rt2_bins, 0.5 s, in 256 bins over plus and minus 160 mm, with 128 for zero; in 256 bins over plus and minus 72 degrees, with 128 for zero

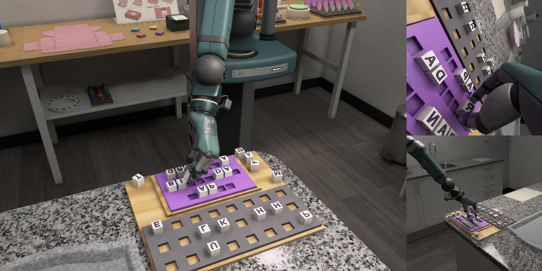R 538 -315 56, -6 -46 -88, 100 4 -8, 7, tips 16 31 124, 16 61 126, 7 43 69. Base. Camera 1143 -483 561, -80 26 -54, 31 95 0

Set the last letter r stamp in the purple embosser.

0 128 128 135 128 128 128 255 128 128 128 128 128 128 128 128 128 128 128 128
